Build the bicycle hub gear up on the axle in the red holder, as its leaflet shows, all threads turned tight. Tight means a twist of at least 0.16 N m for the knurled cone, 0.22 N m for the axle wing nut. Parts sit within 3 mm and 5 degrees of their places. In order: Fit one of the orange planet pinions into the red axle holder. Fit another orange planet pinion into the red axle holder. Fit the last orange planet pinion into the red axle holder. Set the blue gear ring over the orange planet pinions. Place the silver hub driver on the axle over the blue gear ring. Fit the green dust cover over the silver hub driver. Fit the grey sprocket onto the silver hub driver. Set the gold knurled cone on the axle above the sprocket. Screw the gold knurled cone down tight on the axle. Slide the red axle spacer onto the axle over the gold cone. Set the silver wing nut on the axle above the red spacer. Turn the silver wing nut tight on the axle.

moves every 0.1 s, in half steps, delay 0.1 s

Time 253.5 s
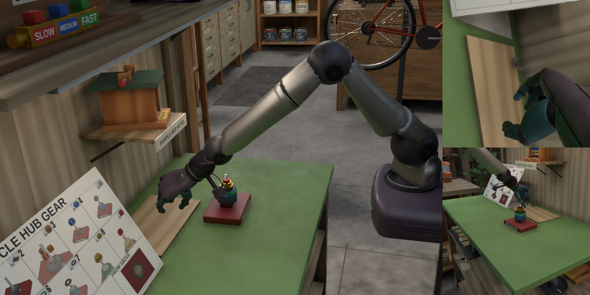C523 R450673549478586546407497462023t515520624i515573625m506543574r490540566l479539559e554570528

R396520464522468511500
R388516461518470509500
R391510465514474508500
R404508470512480507500
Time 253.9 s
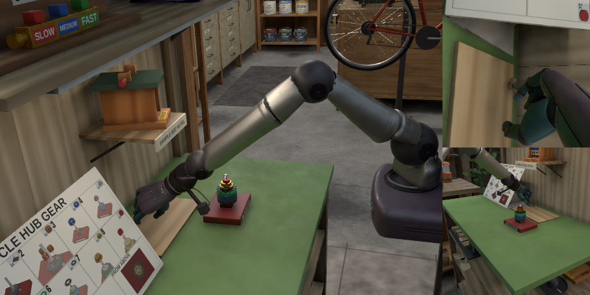C523 R432676543465578551416498446023t515520624i515573625m506543574r490540566l479539559e545581528

R419504476509484506500
R443502481505490504500
R469498492503494503500
hold
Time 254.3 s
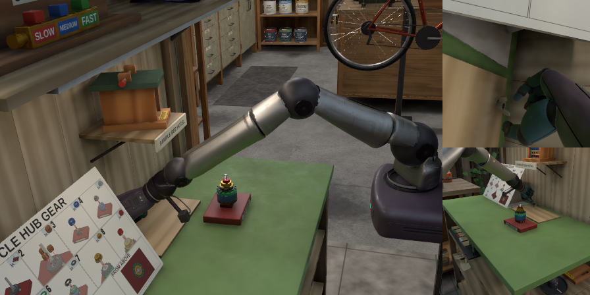C523 R418677539458575552421499438023t515520624i515573625m506543574r490540566l479539559e537592531

hold
hold
hold
R499512502
R496524505
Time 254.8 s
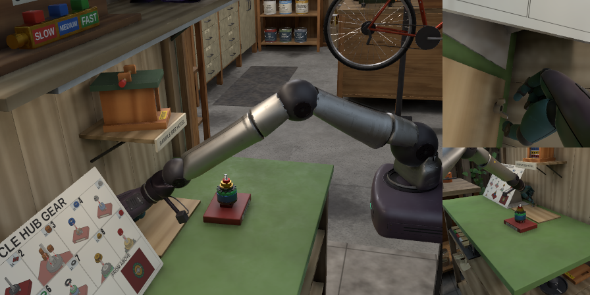C523 R418677539458574552422498438023t515520624i515573625m506543574r490540566l479539559e537593532

R494532504
R496528505
R499520502
R501514503
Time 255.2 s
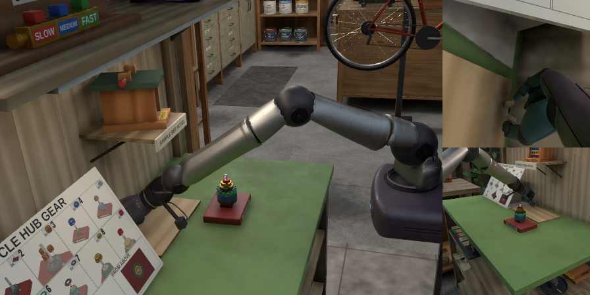C523 R416682539458574552422498438023t515520624i515573625m506543574r490540566l479539559e535596532

hold
hold
hold
Rt500504500i500496500
hold
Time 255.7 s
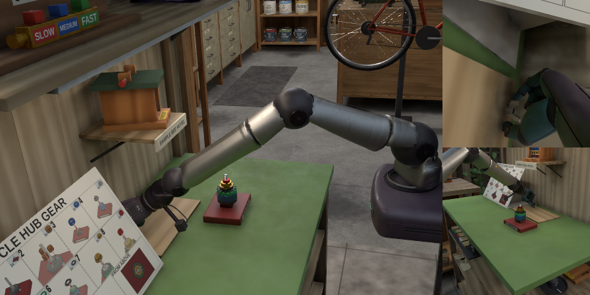C523 R416684539458574552422498438023t515520624i515573625m506543574r490540566l479539559e534598532

Ri500496500
Rt500503500i500496500
Rt500503500i499496500
Ri499496500
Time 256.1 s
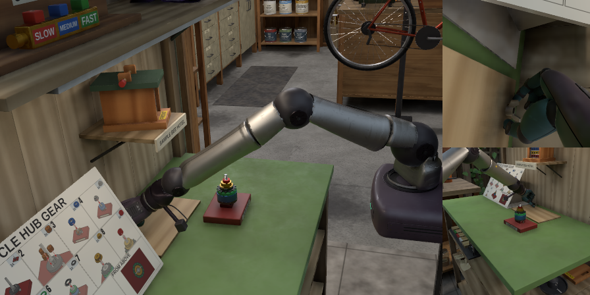C523 R416684539458574552422498438017t515524624i516568625m506543574r490540566l479539559e534598532

Rt500503500i500496500
Rt500503500i500495500
Rt500504500i500495500
Rt500504500i500495500
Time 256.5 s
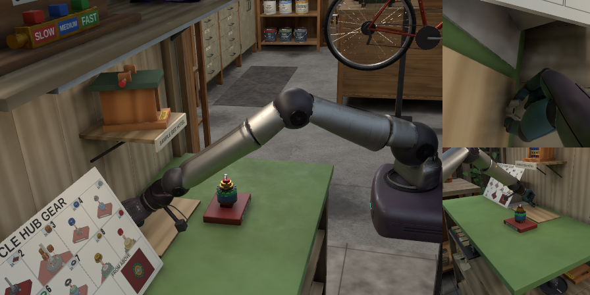C523 R416684539458574552422498438011t515527624i515563625m506543574r490540566l479539559e534598532

Rt500504500i501495500
Rt500504500i501494500
Rt500502500i500496499
Rt501506498i501493497m500500498r500500498l500500498
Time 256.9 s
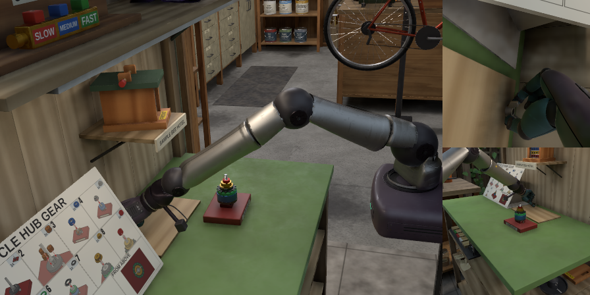C523 R416684539457574552422498438007t515530624i516560626m506543574r490540566l479539559e534598532

Rt501509497i501491496m500500497r500500497l501500497
Rm500500497
Rt501511498i501491498m500500497r500500497l501501497
Rm500500497r500500497
